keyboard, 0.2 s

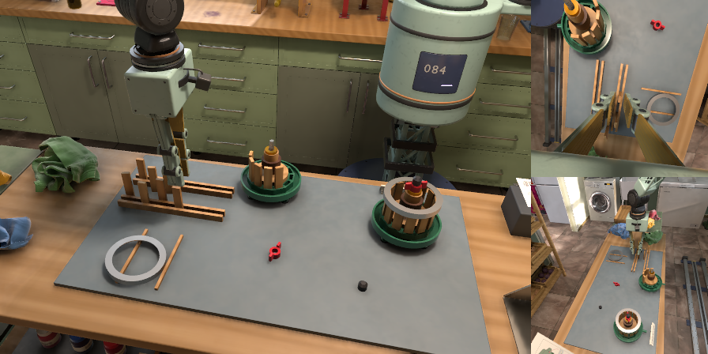R -174 561 724, 2 100 1, -19 1 -98, 22. Camera 687, 1 62 78, 100 -1 0

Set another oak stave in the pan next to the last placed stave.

> a2 f18 s1 e1
